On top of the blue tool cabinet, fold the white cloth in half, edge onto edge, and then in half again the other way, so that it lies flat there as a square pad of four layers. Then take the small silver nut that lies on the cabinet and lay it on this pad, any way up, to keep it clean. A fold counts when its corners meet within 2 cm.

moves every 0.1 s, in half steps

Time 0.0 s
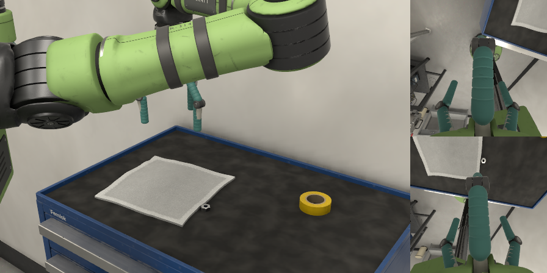C524 R490587463500600500599500512102e528533404 L406578486500600500599500512102e339533467

hold
R500502503
R504506512500506503500
R508516530501514508500e505516511
R515530552502524514500e507530522
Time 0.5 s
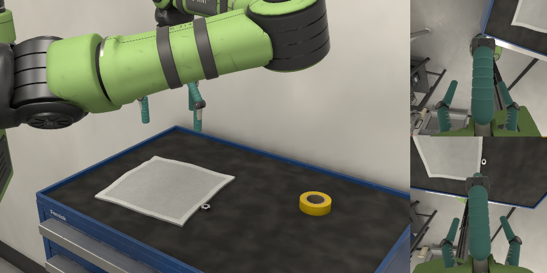C524 R491588465498600500600502510102e528534405 L405578486500600500599500512102e339533467

R523548575503532520500e507544535
R533568589503540520500e505554548
R542586600500544517500e504558557
R549602601499548512500e501558564
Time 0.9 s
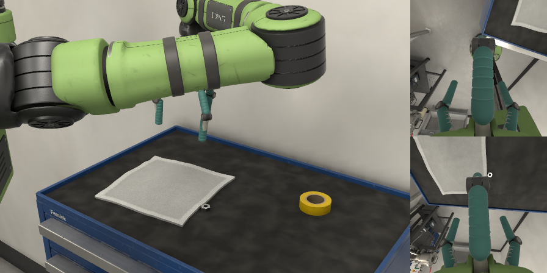C524 R494596476489599502599511492102e529542412 L406578486500600500599500512102e339533467

R554614597497548508500e494554567
R558620587496546499500
R562618575496542492500
R561608560495534487500e483536562 Le498500499
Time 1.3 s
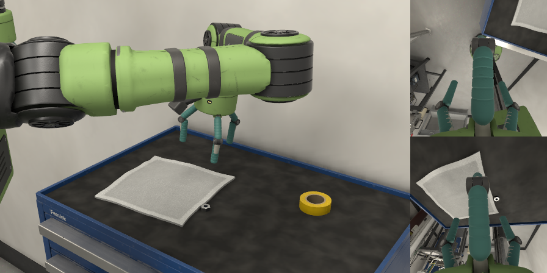C524 R503614492485599503593515465102e528552424 L406578486500600500599500512102e339533467

R555590546496528485500e484526550
R546566535498520486500e487512542
R534544524501514488500e490508528
hold
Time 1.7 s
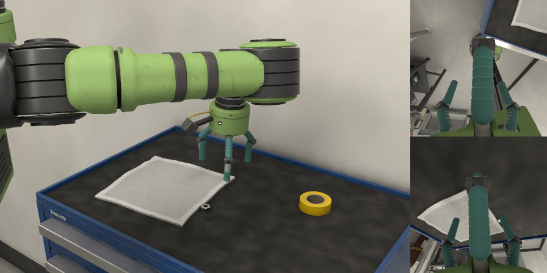C524 R512629500493600502587507451102e525555432 L406578486500600500599500512102e339533467

R507508505
hold
hold
hold
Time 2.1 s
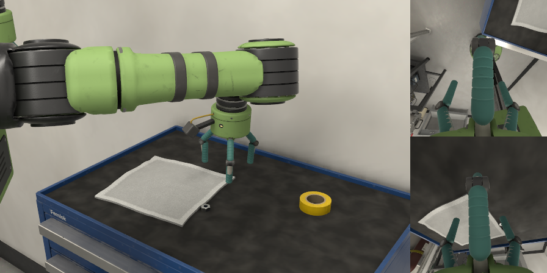C524 R514631501495600503586506449102e525555432 L406578486500600500599500512102e339533467

hold
R500502500498500499460
R500506500498500499460
R500510500498500499460
R500514500
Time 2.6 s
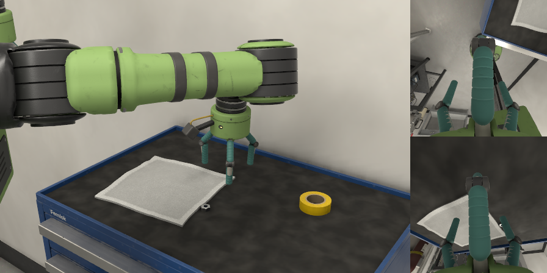C524 R514632501496600502586505449102e525556433 L406578486500600500599500512102e339533467

R499514502
R499516502500500500460
R500514500500500500464
R500514500
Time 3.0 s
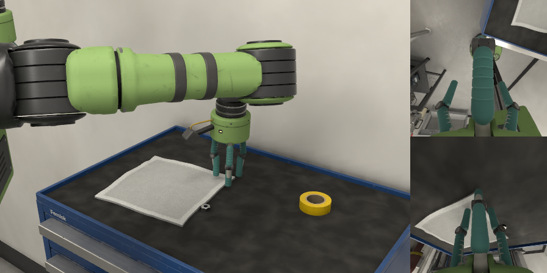C524 R514634501496600502586505449045e524556434 L406578486500600500599500512102e339533467

R500514500
R500514500
R500516500
R500516500
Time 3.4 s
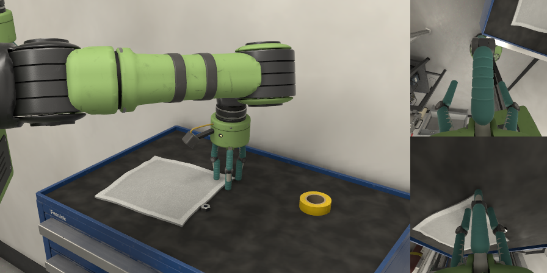C524 R514637501496600502586505449042e524557434 L406578486500600500599500512102e339533467

R500516500
R500500500
hold
hold
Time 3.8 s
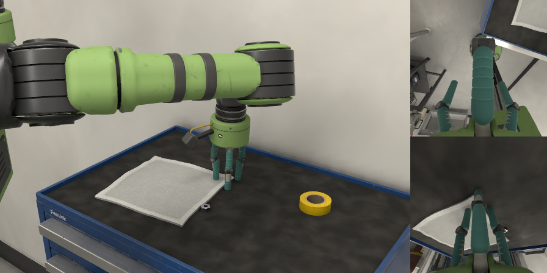C524 R513636501496600503586505449042e524557434 L405578486500600500599500512102e339533467

hold
hold
hold
R501504498
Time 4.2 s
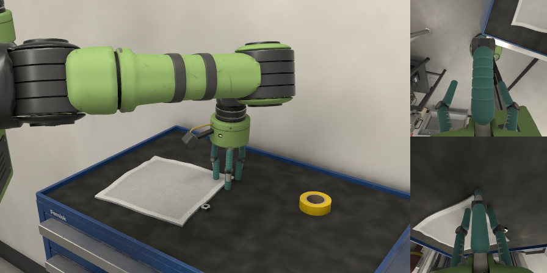C524 R514636501496600502586505449042e524557434 L405578486500600500599500512102e339533467

R501506498500502500490
R498506499
R496506499500500500490
R493506500498500499491
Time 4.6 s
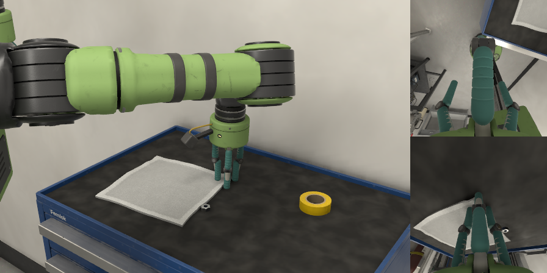C524 R513636501495600503586506449028e524557434 L405578486500600500599500512102e339533467

R490506500498500499490
R491506499498500499492
R490506498500500500490
R491506499498500499494
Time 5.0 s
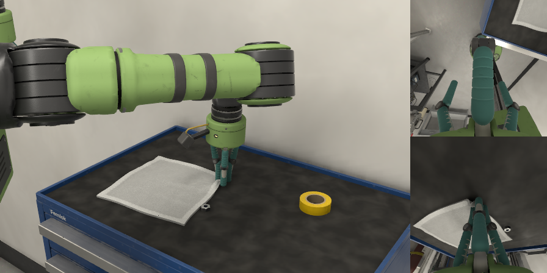C524 R511637502495600503586506449009e524557434 L405578486500600500599500512102e339533467

R491504499498500499495
R490504500
R490502500
R489492502498500499500
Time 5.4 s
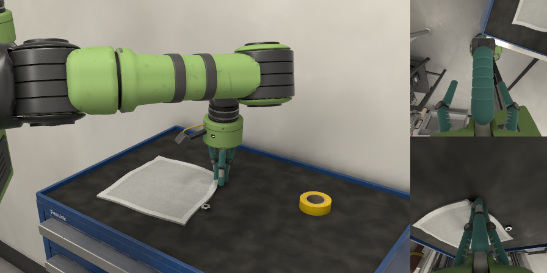C524 R510637501496600503586505448007e524557435 L406578486500600500599500512102e339533467

R489476505497500498500
R482454512496500495500
R472436519494500491500
R452432530494498488500
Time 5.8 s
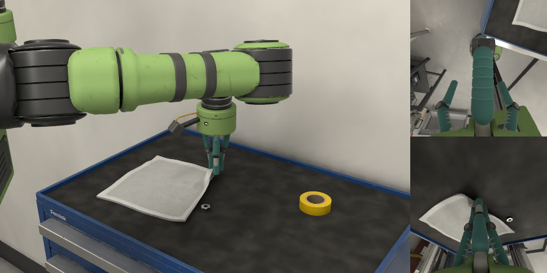C524 R507631503498600501586502448007e523557436 L406578486500600500599500512102e339533467

R437436537494498488500
R425450548494500488500
R420464551494500488500
R419480553494500488500
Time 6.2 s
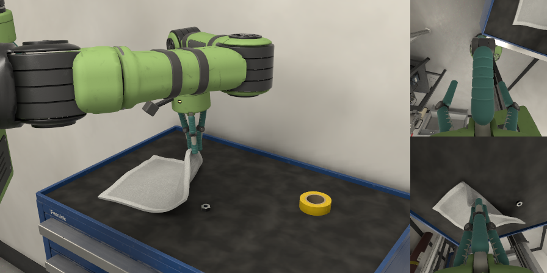C524 R496621510505600497586494449007e518557447 L406578486500600500599500512102e339533467

R424492549494500491500
R438502540496500492500
R453508528497500493500
R474506516498500496500
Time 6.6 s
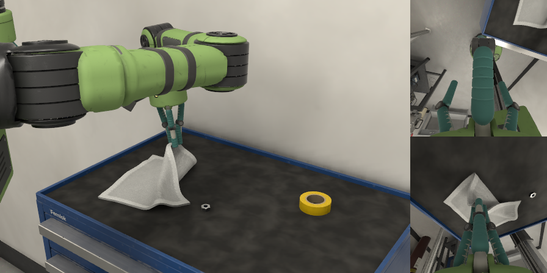C524 R484621518511599494585487449007e509559458 L405578486500600500599500512102e339533467

hold
hold
hold
hold
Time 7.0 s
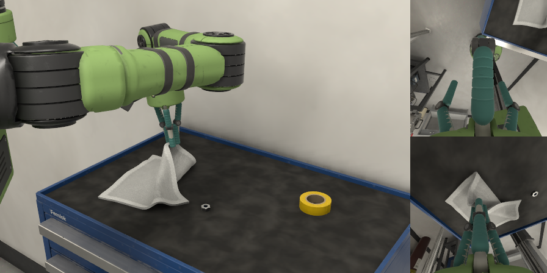C524 R483621518511599493585487449007e508559459 L406578486500600500599500512102e339533467

R491504506500500497500
R482510512
R471518521499500494500
R466524527497500493500
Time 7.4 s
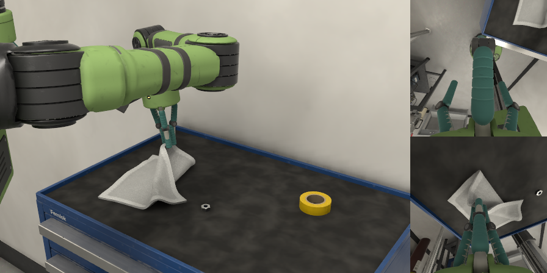C524 R480623520513599493585485449007e505560462 L406578486500600500599500512102e339533467

R465532529497500493500
R467536526
R477538518500500497500
R488534511501500498527
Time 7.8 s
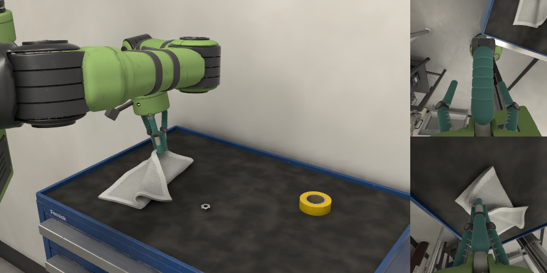C524 R475629524515598491584482449007e498562467 L405578486500600500599500512102e339533467

R495520504
R499504502
R497488500
R498476499500498500500
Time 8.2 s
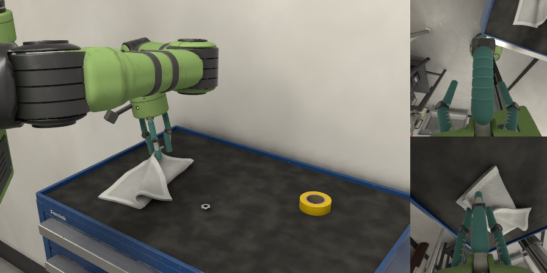C524 R475629525516598492584482449034e497563468 L406578486500600500599500512102e339533467

R500464497499494502500
R503454492499488504500
R509454480499478509500
R515460462499468512503
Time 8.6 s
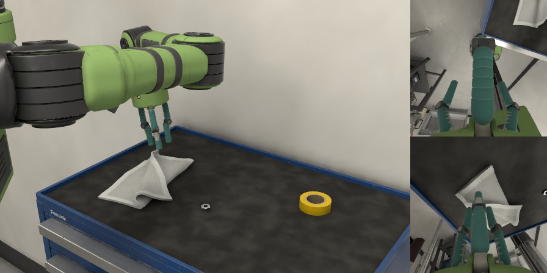C524 R475622523514599493589485457034e500560466 L405578486500600500599500512102e339533467

R520474448498460513500
R521486442498458513500
R522498437498458513500
R522504437499458512503
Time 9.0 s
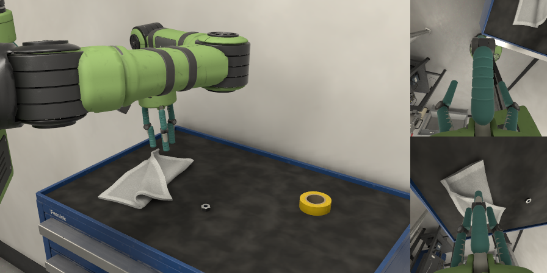C524 R479620513507600495598492479040e509559458 L406578486500600500599500512102e339533467

R522506437501456513500
R522508437501456513500
R522510437502456514500
R522514437502458514500
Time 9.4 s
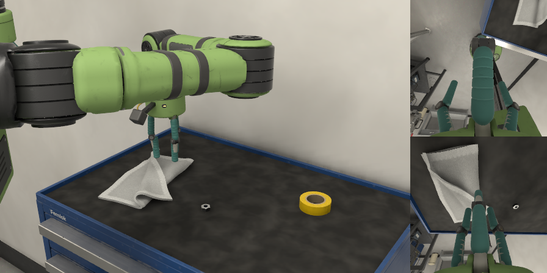C524 R483621503501600497600499505040e518558447 L406578486500600500599500512102e339533467

R521518439504458512500
R519520442502462511503
R516524453501472508500
R513526465499484504500
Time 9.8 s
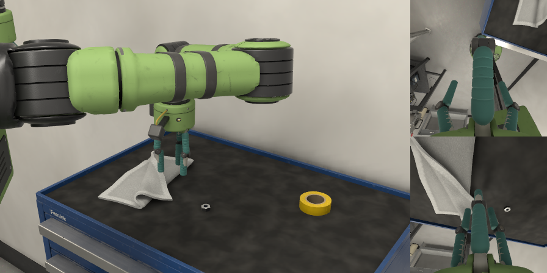C524 R486625493495600499597505525043e524556436 L406578486500600500599500512102e339533467

R508520479
R504510491500498500500
hold
R500500500
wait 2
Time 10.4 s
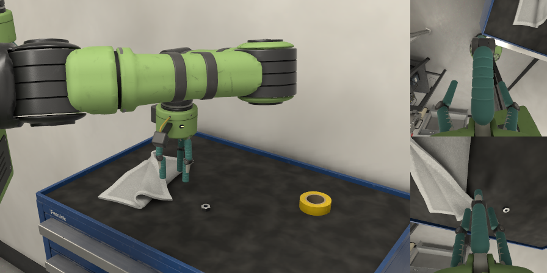C524 R486627491495600499596505527043e525556433 L406578486500600500599500512102e339533467

R492500494500498500500
R483504486500496500500
R477520481
R479536481500496500500
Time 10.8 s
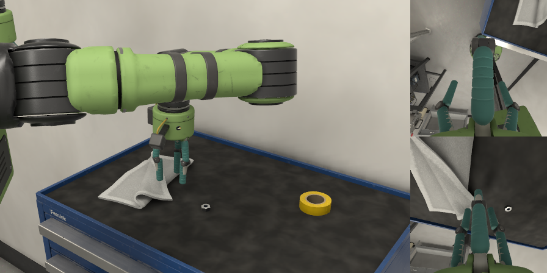C524 R484628490495600499596505529043e525556433 L406578486500600500599500512102e339533467

R485544487
R493544493
R497536498
R500530500500500500491
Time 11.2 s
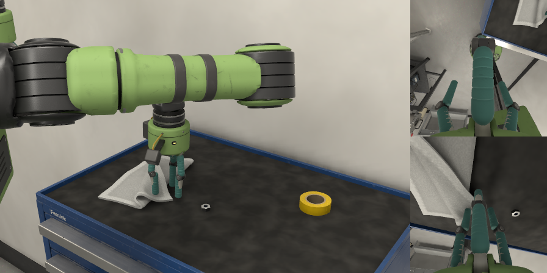C524 R482635488495600499595505530043e524558434 L406578486500600500599500512102e339533467

R499518502
R497510500500500500485
R497510500
R497510500498500499490
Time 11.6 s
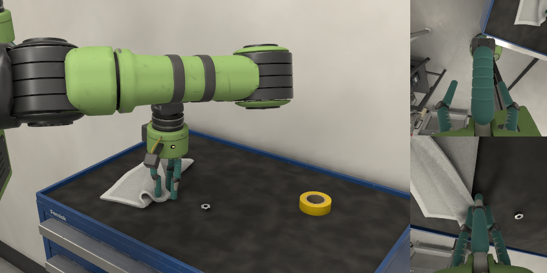C524 R481636488495600499595506530026e524558435 L405578485500600500599500512102e339533467

R496510502
R496508502500500497492
R496508502
R496508502
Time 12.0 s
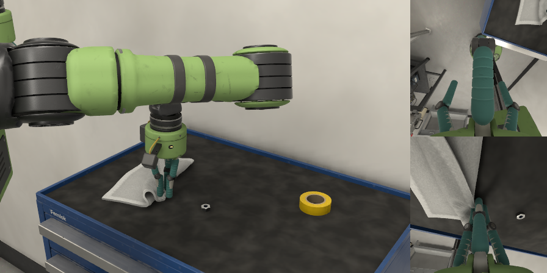C524 R480636488495600499595505530009e523559435 L405578486500600500599500512102e339533467

R494508501
R493506503
R493496503498506496500e498492510
R492484501496516495500
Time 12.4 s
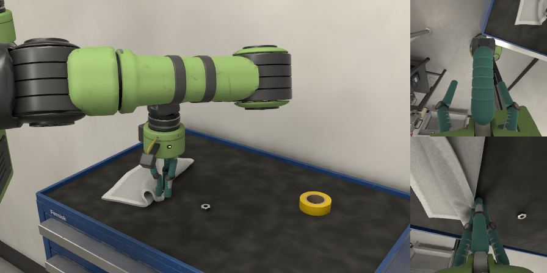C524 R480636488495600499595505529009e523559436 L406578486500600500599500512102e339533467

R487466501497526490500
R482452502496534488500
R470446504496538488500
R462450505496542485500
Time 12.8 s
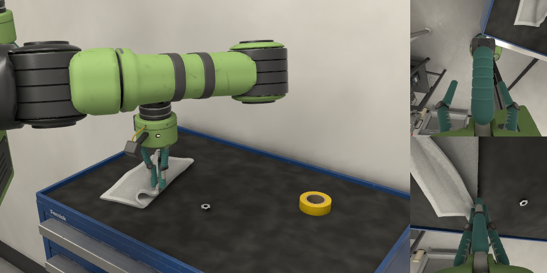C524 R477629489501600497599499512009e522557439 L406578486500600500599500512102e339533467

R452458505498542486500
R447468506498542486500
R444480507499542484500
R444490507499542484500
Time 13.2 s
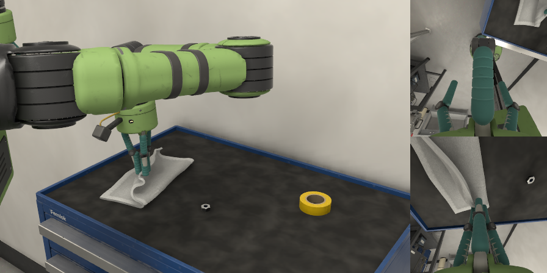C524 R468623490508600494599491488008e517558448 L406578486500600500599500512102e339533467

R444502507500542483500
R447512506500542486500
R452524505502538487500
R461532504502534487500
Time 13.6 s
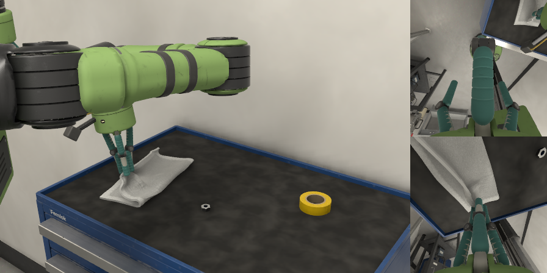C524 R459625491515598491592482465008e509561458 L406578486500600500599500512102e339533467

R473536503502524490500
R482536502
R490526500
R496514499
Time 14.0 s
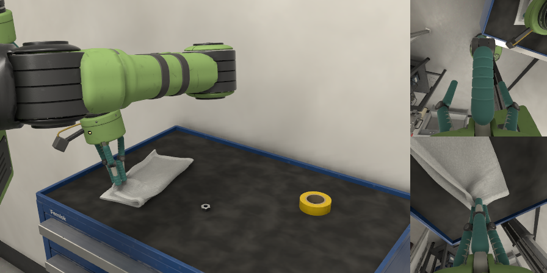C524 R456630491519598490587478455008e504564462 L406578486500600500599500512102e339533467

hold
hold
hold
R500498500500500500526
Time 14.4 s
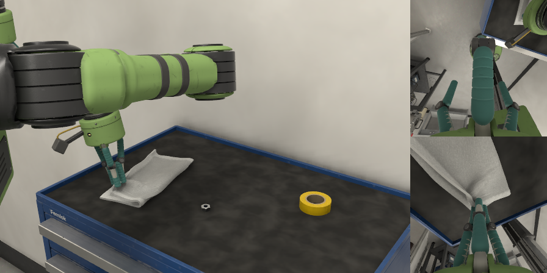C524 R455631491519598491587479455009e504564462 L406578486500600500599500512102e339533467

R500494500
R500484500
R502474501
R504460505500504503500
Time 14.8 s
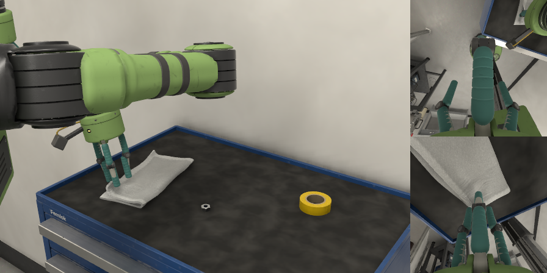C524 R455628491519598491587479455034e504563462 L406578486500600500599500512102e339533467

R510450514502508504500
R526452540503520507500
R547462569505530511504
R564480594504538515500
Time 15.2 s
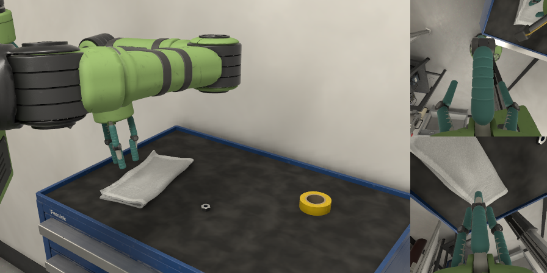C524 R459621497515598491583482447035e506560460 L405578486500600500599500512102e339533467

R573496605504542515505
R577508610503544517500
R574514611502544514500
R570520603502540514500
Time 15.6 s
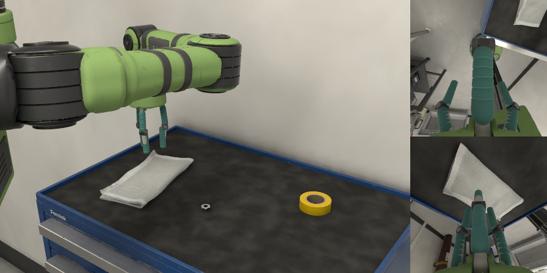C524 R473621517501599489566491426040e506560461 L406578486500600500599500512102e339533467

R562526593502536511500
R547530569501524508500
R532530549502512504503
R516522526
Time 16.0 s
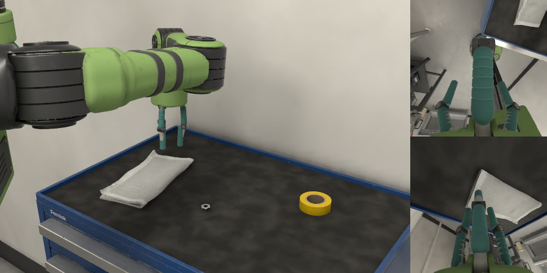C524 R481626528495599490556494417043e500562466 L406578486500600500599500512102e339533467

hold
R500504503501500498500
hold
hold
hold
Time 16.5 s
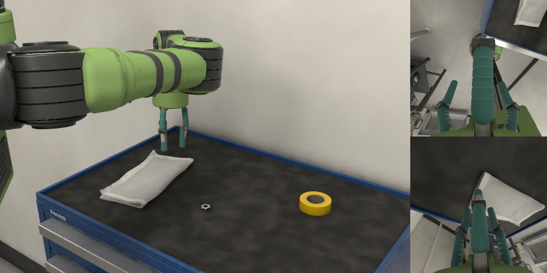C524 R481627529496599490556495417043e499563467 L406578486500600500599500512102e339533467

R500500500
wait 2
R503512502500502500500
R505526503500504500500
R505542503
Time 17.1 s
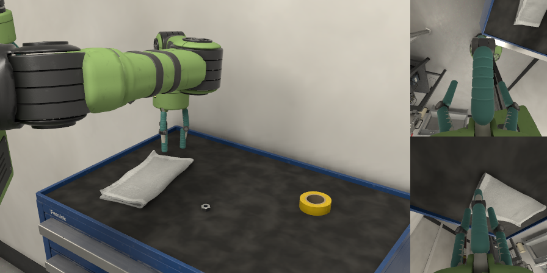C524 R481628529495599491555495417043e498563467 L406578486500600500599500512102e339533467

R503548502
R503544502500502500500
R502534501500502500491
R500522497
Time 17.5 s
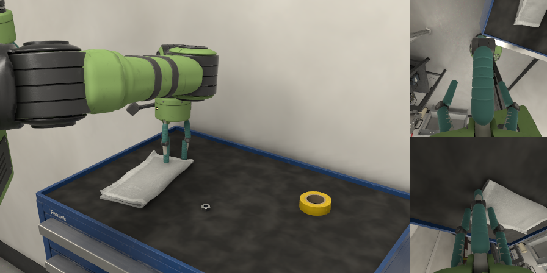C524 R482636530495599490554494416039e496566467 L406578486500600500599500512102e339533467

R497510493500500500486
R497508490
R496508492500500500490
R496508492
